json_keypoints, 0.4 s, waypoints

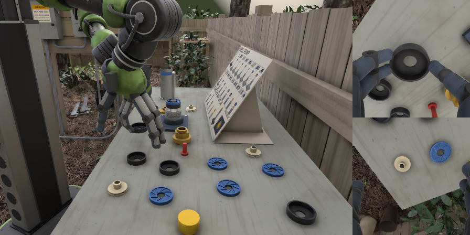R 600 -222 145, 0 0 -100, 100 0 0, 126, tips 0 -75 146, 12 74 147, -12 74 147. L 488 -11 60, 0 0 -100, 50 87 0, 46, tips 0 31 145, 12 -32 147, -12 -32 147. Base. Camera 887 -604 365, -39 84 -37, 91 42 1
{"right": {"points": [600.2, -221.9, 264.9, 526.9, -221.8, 145.0, 673.0, -221.8, 144.7], "thumb": [0.0, -74.8, 145.6], "index": [11.5, 73.6, 146.7], "middle": [-11.5, 73.6, 146.7]}, "left": {"points": [487.9, -11.7, 179.9, 504.5, 17.3, 60.0, 471.5, -40.1, 59.9], "thumb": [0.0, 31.4, 144.9], "index": [11.5, -31.6, 146.6], "middle": [-11.5, -32.2, 146.9]}, "base": [0.0, 0.0, 0.000]}

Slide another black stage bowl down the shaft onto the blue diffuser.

{"right": {"points": [600.0, -221.3, 265.0, 526.8, -221.3, 145.0, 672.9, -221.3, 144.9]}, "left": {"points": [498.9, 53.8, 271.2, 511.6, 76.5, 151.3, 486.1, 32.1, 151.1], "thumb": [0.0, 22.0, 142.9], "index": [11.5, -23.2, 145.4], "middle": [-11.5, -23.5, 144.7]}}
